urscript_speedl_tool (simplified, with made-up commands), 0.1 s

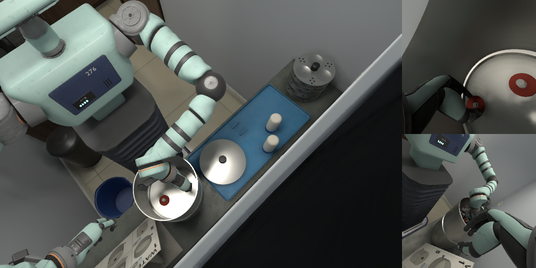R -296 610 -29, 0 100 0, 60 0 80, 24, tips 13 21 104, 18 58 105, 3 58 106. L -122 810 126, -5 98 19, -86 -13 48, 15, tips 14 -20 104, 13 -59 106, 5 -37 56. Base. Camera 989, -7 93 36, 100 7 0

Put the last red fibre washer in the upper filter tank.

right: speedl(in_tool([0.000, 0.000, 0.000, 0.00, 0.00, 0.00]), a=5)
right: rq_move(179)
right: set_thumb([0.000, 0.000, 0.000])
right: set_index([0.000, 0.000, 0.000])
right: set_middle([0.000, 0.000, 0.000])
left: speedl(in_tool([0.000, 0.000, 0.000, 0.00, 0.00, 0.00]), a=5)
left: rq_move(255)
left: set_thumb([-0.013, 0.003, -0.001])
left: set_index([0.006, 0.015, -0.013])
left: set_middle([0.000, 0.000, 0.000])
set_base([0.000, 0.000, 0.00])
